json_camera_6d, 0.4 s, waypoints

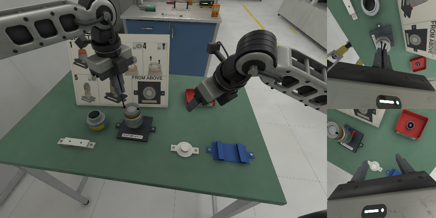R 113 -22 453, -23 36 91, 83 -41 37, 78. L -136 -61 466, 1 69 73, 60 -58 54, 3. Base. Head -12 47. Camera 498, 0 -68 -73
{"right": {"position": [0.113, -0.022, 0.453], "rotation": [-0.504, -0.839, 0.204, 0.833, -0.410, 0.372], "gripper": 0.078}, "left": {"position": [-0.136, -0.061, 0.466], "rotation": [-0.798, -0.433, 0.419, 0.603, -0.584, 0.544], "gripper": 0.003}, "base": [0.000, 0.000, 0.000], "head": [-0.208, 0.820]}

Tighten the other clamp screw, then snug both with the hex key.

{"right": {"position": [0.113, -0.022, 0.453], "rotation": [-0.504, -0.839, 0.204, 0.833, -0.410, 0.371], "gripper": 0.078}, "left": {"position": [-0.137, -0.058, 0.469], "rotation": [-1.000, -0.001, 0.016, 0.012, -0.732, 0.681], "gripper": 0.000}, "base": [0.000, 0.000, 0.000], "head": [-0.208, 0.820]}
